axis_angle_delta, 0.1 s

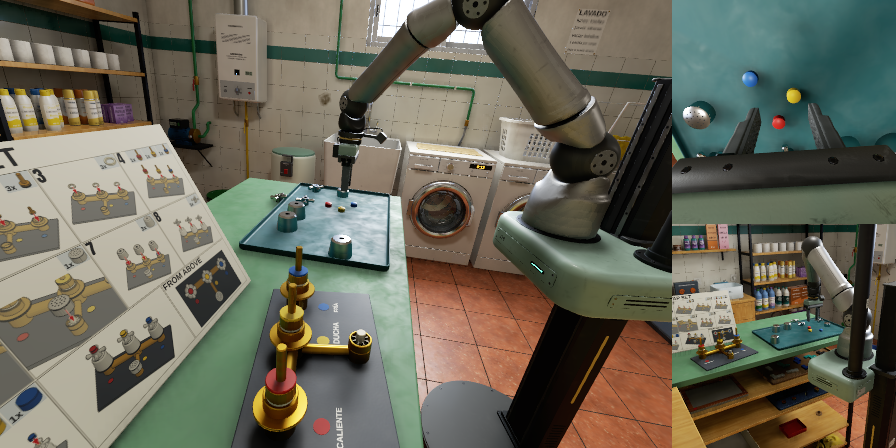R 511 -249 955, 0 1 -100, 17 98 1, 53. Base. Camera 578 654 1210, -5 -92 -39, -100 2 8

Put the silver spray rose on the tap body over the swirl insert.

position: -0.1 -6.3 -0.1; rotation: -0.79 -0.51 -0.35 0.3
base: 0.0 0.0 0.0
